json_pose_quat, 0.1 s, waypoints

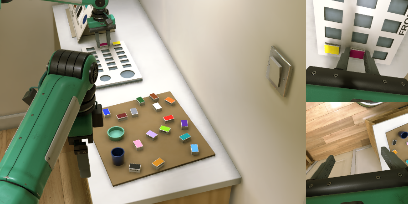R 437 -245 328, 0 0 -100, 0 100 0, 110. L 486 706 35, 1 0 -100, -98 -17 -1, 33. Camera 505 -909 974, 9 78 -62, 99 -13 -1
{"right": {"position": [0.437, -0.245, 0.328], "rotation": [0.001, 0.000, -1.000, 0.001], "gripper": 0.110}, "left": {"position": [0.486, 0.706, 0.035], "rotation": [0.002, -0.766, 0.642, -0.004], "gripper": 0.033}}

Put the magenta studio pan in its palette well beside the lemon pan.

{"right": {"position": [0.438, -0.244, 0.328]}, "left": {"position": [0.486, 0.706, 0.031], "rotation": [0.000, -0.768, 0.641, -0.003], "gripper": 0.025}}
